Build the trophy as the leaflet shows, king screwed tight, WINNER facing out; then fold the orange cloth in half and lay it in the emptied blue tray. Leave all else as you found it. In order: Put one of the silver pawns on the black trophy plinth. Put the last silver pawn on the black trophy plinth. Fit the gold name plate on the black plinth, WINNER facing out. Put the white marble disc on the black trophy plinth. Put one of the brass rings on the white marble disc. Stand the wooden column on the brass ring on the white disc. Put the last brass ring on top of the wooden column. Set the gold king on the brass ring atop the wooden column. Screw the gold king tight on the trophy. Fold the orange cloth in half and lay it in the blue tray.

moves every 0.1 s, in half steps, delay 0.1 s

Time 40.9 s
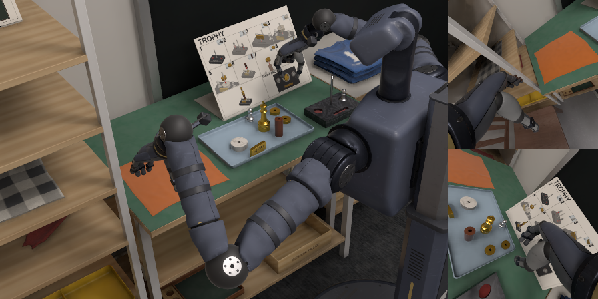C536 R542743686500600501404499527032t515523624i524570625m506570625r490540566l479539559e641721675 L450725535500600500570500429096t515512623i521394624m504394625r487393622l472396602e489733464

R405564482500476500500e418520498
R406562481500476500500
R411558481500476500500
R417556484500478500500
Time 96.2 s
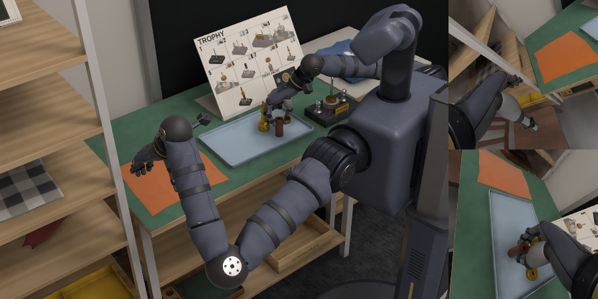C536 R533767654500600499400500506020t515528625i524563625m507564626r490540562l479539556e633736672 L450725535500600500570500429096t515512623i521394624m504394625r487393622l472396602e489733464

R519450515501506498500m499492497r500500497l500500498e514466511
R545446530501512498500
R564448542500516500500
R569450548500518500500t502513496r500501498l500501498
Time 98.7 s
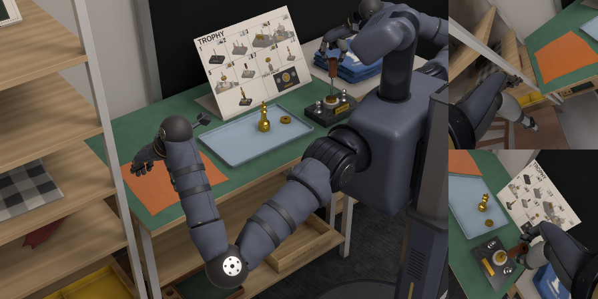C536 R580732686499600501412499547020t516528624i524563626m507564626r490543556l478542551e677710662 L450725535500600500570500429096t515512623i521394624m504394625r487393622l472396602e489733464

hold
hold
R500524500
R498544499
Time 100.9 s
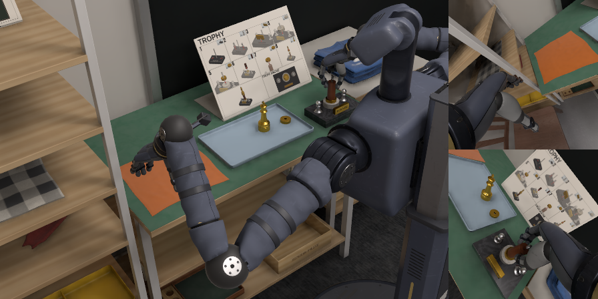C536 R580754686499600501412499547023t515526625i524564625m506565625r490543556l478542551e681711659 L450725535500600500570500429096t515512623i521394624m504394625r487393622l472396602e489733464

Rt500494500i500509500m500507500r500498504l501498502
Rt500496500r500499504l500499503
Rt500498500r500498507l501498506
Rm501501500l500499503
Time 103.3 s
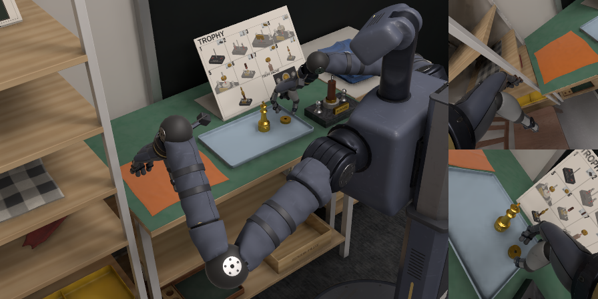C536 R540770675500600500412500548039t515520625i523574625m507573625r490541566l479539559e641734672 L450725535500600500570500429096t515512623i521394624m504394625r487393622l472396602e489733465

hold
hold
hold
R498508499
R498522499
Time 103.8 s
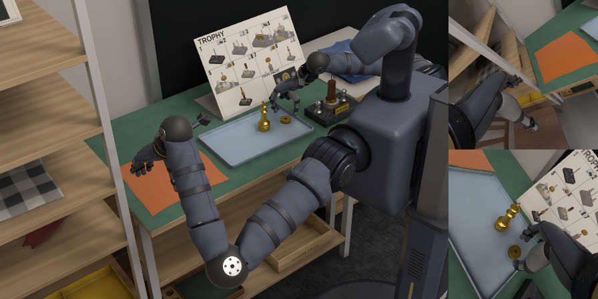C536 R540770675500600500412500548051t515514624i523580625m507580625r490541566l479539559e641734672 L450725535500600500570500429096t515512623i521394624m504394625r487393622l472396602e489733465

R500538500
R500544500
R500538500e501504498
R498524499
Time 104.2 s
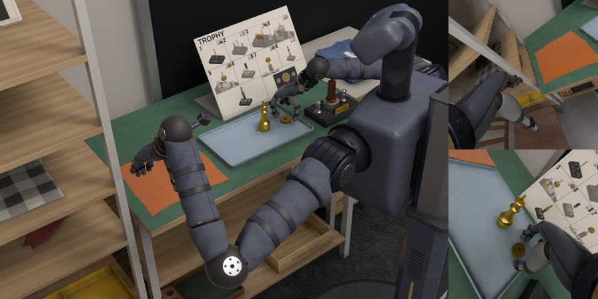C536 R540776675500600500412500548051t515514624i523580625m507580625r490541566l479539559e642736671 L450725535500600500570500429096t515512623i521394624m504394625r487393622l472396602e489733465

hold
hold
Rt500505500i500496500m500496500
Rt500506500i500495500m500495500
Rt500506500m500495500
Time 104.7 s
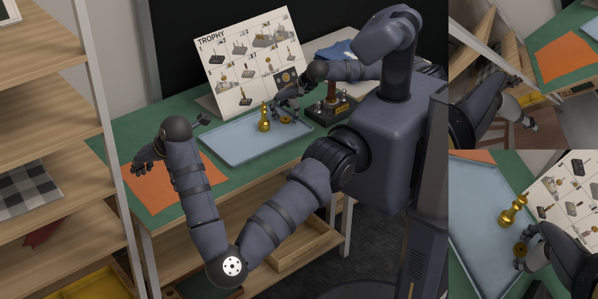C536 R540778675500600500412500548048t515516625i523578625m507578625r490541566l479539559e642736671 L450725535500600500570500429096t515512623i521394624m504394625r487393622l472396602e489733464

Rt500505500i500495500m500495500
Rt500504500i500495500m500495500
Rt500504500i500495500m500495500
Rt500504500i500495500m500495500
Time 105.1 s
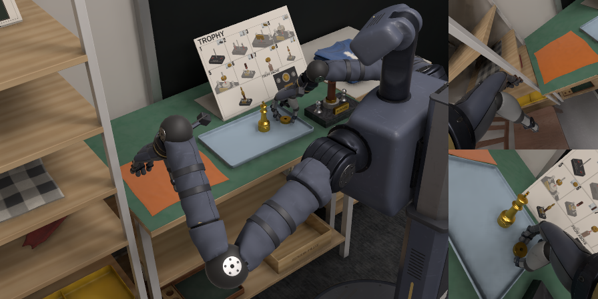C536 R540778675500600500412500548035t515522625i523572625m507572625r490541566l479539559e642736671 L450725535500600500570500429096t515512623i521394624m504394625r487393622l472396602e489733464

Rt500500499i500495500m499500500
Rt500502500i500499500m500499500
Rt500509498i500498499m500496499r500500499
Rt501516497i499495499m500493498r500500497l500500498
Rt501513497m500494498l501500497
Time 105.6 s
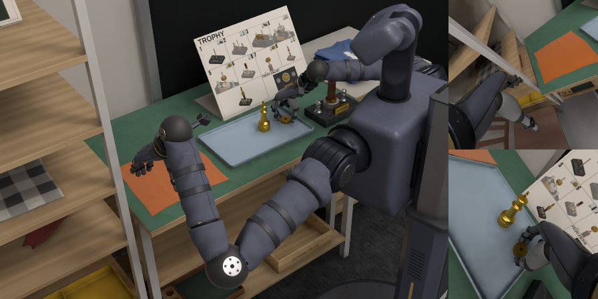C536 R540778675500600500412500548032t515523624i524569625m507570625r490540565l479539559e642736671 L450725535500600500570500429096t515512623i521394624m504394625r487393622l472396602e489733464

Rt501513497i499494499m500493498r500500497
Rr500500497l501501497
Rt501513497i500493498
R500502500m499492498r500500497l500500498
R500480500t501514497r500500497l500500498
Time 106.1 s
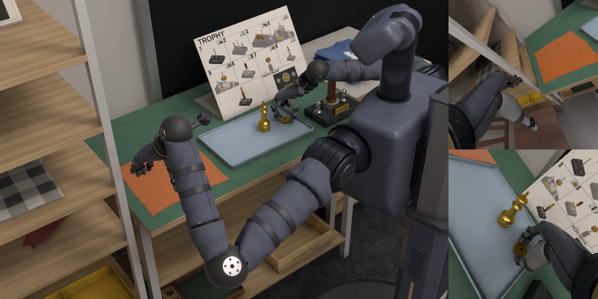C536 R540778675500600500412500548031t515524624i524569626m507570625r490540561l479540555e642736671 L450725535500600500570500429096t515512623i521394624m504394625r487393622l472396602e489733464

R502454501l500500498
R519434505t501516496m500492497r500501498l500501498
R541426512501500498500t501517496i499493498
R561432519t501518496i498492498m500491497r499501498l500501499
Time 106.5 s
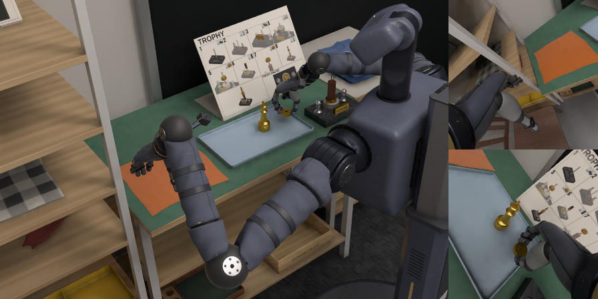C536 R542768675500600500412500548030t515524624i524568625m506570626r490540558l479540553e643733672 L450726535500600500570500429096t515512623i521394624m504394625r487393622l472396602e489733464

R571440522r499501499l500501499
R576444523
R576444523i499492498r500501499l500501499
R576444523
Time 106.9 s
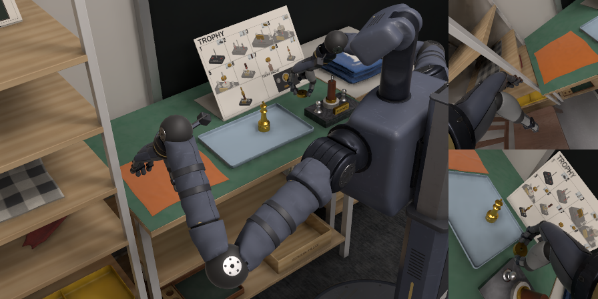C536 R556753680500600501412500548030t515524624i523568625m506570625r490542557l478541551e657723671 L450725535500600500570500429096t515512623i521394624m504394625r487393622l472396602e489733464

R576444523
R574444522
R570450521
R549484515
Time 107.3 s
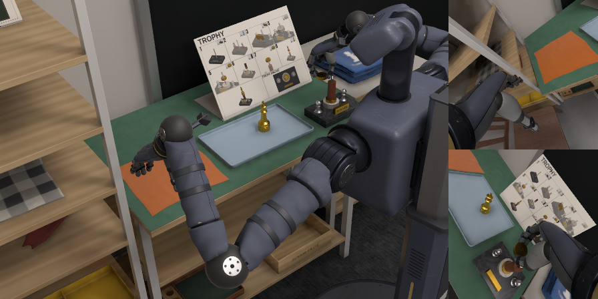C536 R573740685500600500412500548030t515524624i523568625m506570625r490542556l478542551e671714666 L450725535500600500570500429096t515512623i521394624m504394625r487393622l472396602e489733464

R525518507
R508526503
hold
hold
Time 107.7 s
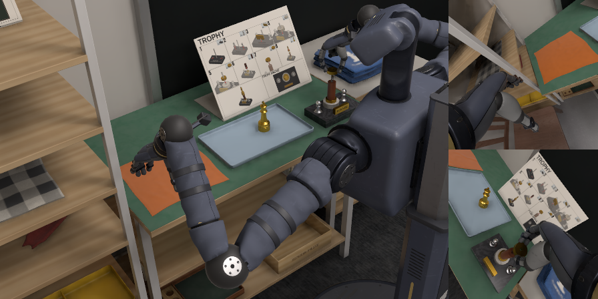C536 R580739687500600500412500548030t515524624i523568625m506570625r490542556l478542551e678711661 L450725535500600500570500429096t515512623i521394624m504394625r487393622l472396602e489733464

hold
R501510496505500504500
R501514493509500507500
R501512493
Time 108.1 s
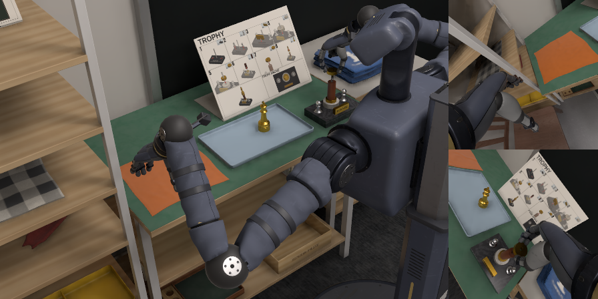C536 R580740687499600501412499548030t515524624i523568625m506570625r490542556l478542551e679710661 L450725535500600500570500429096t515512623i521394624m504394625r487393622l472396602e489733464

hold
hold
hold
R499510502499500502500
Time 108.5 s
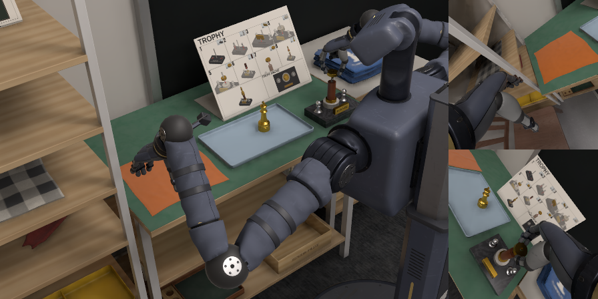C536 R580741686497600504412495548030t515524624i523568625m506570625r490542556l478542551e681709659 L450725535500600500570500429096t515512623i521394624m504394625r487393622l472396602e489733464

R499514502
R499516502
R498516499
R498514499
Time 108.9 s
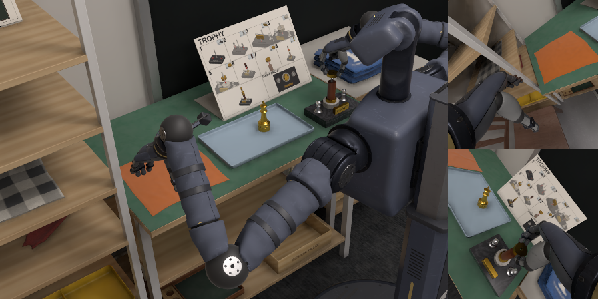C536 R580742686496600504412495547030t515524624i523568625m506570625r490542556l478542551e681709659 L450725535500600500570500429096t515512623i521394624m504394625r487393622l472396602e489733464

hold
hold
hold
R498510499
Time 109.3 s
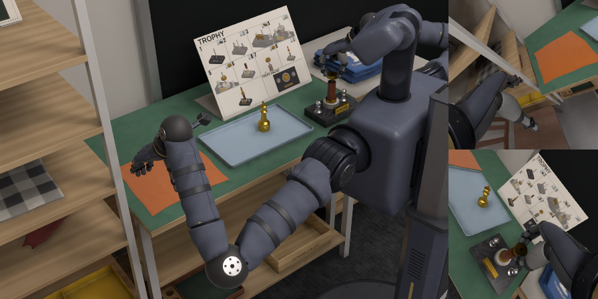C536 R580743686496600504412495548030t515524624i523568625m506570625r490542556l478542551e682709659 L450725535500600500570500429096t515512623i521394624m504394625r487393622l472396602e489733464

R498516499
R498520499
R500520500
R500524500
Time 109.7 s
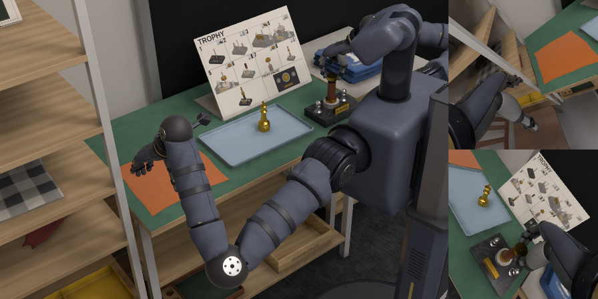C536 R580745686496600504412495548030t515524624i523568625m506570625r490542556l478542551e682709659 L450725535500600500570500429096t515512623i521394624m504394625r487393622l472396602e489733464

R500528500
R500526500
hold
hold
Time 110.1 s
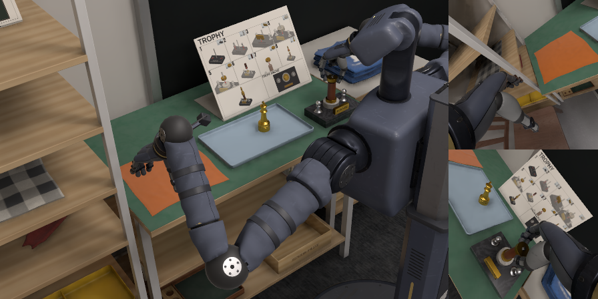C536 R580748686496600504412495547030t516524625i523568625m506570625r490542556l478542551e682709658 L450726535500600500570500429096t515512623i521394624m504394625r487393622l472396602e489733464

hold
R499508502
R499512502
R500512500
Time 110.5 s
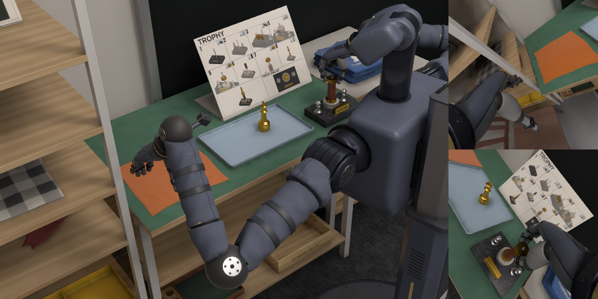C536 R580749686496600504412495548030t516524625i523568625m506570625r490542556l478542551e682709658 L450725535500600500570500429096t515512623i521394624m504394625r487393622l472396602e489733464

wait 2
Rt500513497i499495499m500493498r500501500
Rt500504499i500498500m500498499
Rt500499500i500501500m500501500r500499500
Rt500498500i500502500m500502500r500499500
Rt500497500i500503500m500503500
Rt500496500i500504500m500504500
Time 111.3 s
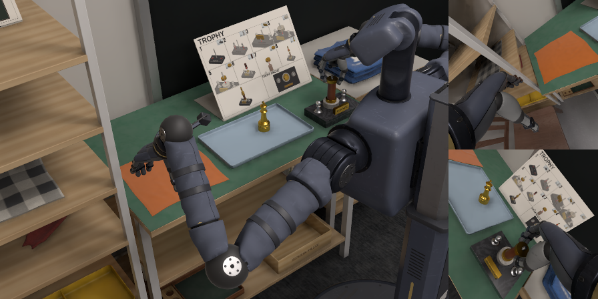C536 R580749686496600504412495548034t516522625i524570625m506572626r490542556l478542551e682709658 L450725535500600500570500429096t515512623i521394624m504394625r487393622l472396602e489733464

Rt499493500i500507500m500506500r500500503l500499504
Rt499495500r500499503l500499503
Rr500499507l501498506
Rl500500503
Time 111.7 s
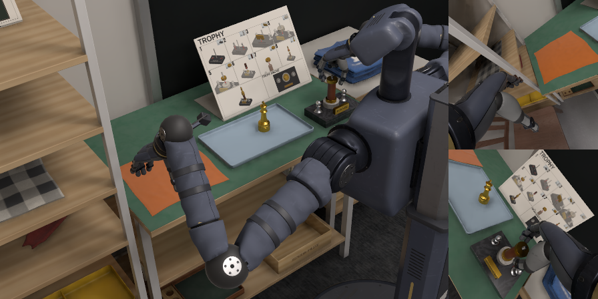C536 R581749686496600504412495548046t515516625i524577625m506578626r490541559l478541554e682709658 L450725535500600500570500429096t515512623i521394624m504394625r487393622l472396602e489733465

R497502500l500500503
R496478499r500500502l500500502
R490454497499498502500r500500502
R463458486493494502500r500500502
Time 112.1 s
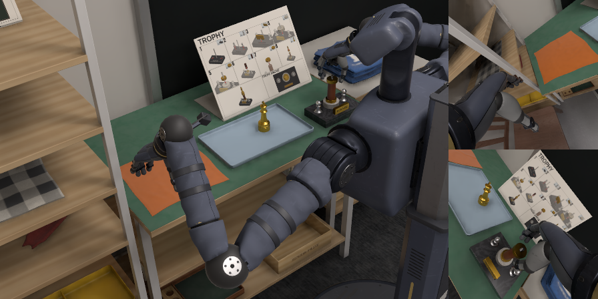C536 R580745686496600504412495547047t515516625i524577625m506578626r490541564l478540558e682709659 L450725535500600500570500429096t515512623i521394624m504394625r487393622l472396602e489733464

R430478476488488503500l500500501e429532546
R409502470483484502500e414540550
R400518469483482502500e407542545
R400524466483484502500l501499501e405538538
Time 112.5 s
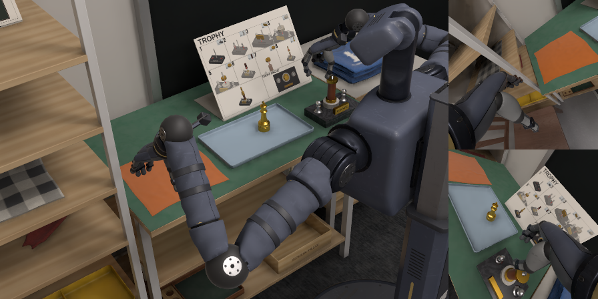C536 R565741681494600493408497539047t515516625i524577625m506578626r490541565l478540559e669715667 L450725535500600500570500429096t515512623i521394624m504394625r487393622l472396602e489733464

R401524464483484502500
R400522466485484503500
R399524467484484505500
R400524466484482505500
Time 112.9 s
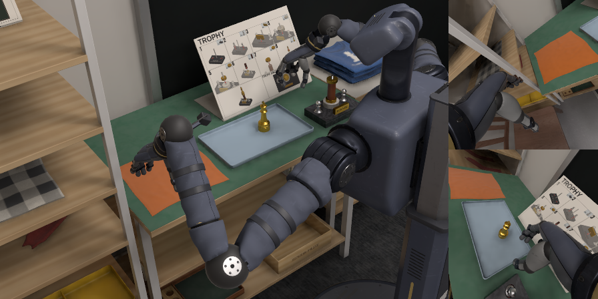C536 R543744673494598480404500528047t515516625i524577625m506578626r490541566l479539560e648723674 L450725535500600500570500429096t515512623i521394624m504394625r487393622l472396602e489733465

R403528465484484505500
R414542471485486503500
R430558476488488503500
R458566485
